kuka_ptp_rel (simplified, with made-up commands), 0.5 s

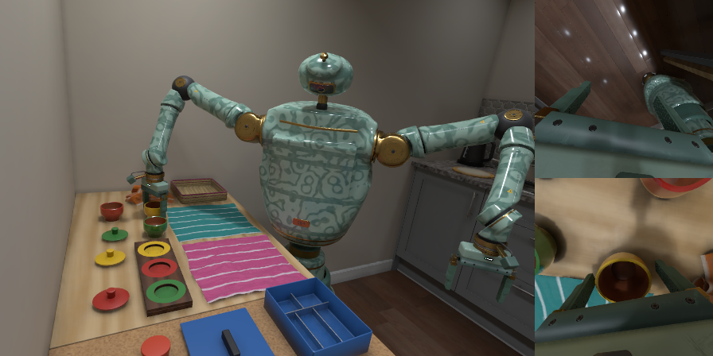R joints 21 116 -71 116 104 -33 32, 204 -560 30, 0 -1 -100, -34 -94 1, 104. L joints 11 116 -44 122 108 -49 31, 286 497 77, 0 0 -100, 0 -100 0, 110. Torso joints 300. Base. Camera 1156 176 537, -92 -29 -28, -33 94 10

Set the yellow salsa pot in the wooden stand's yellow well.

R: PTP_REL {A1 -0.03, A2 -0.15, A3 0.05, A4 -0.12, A5 0.00, A6 -0.06, A7 0.03}
R: GRIP(93.9)
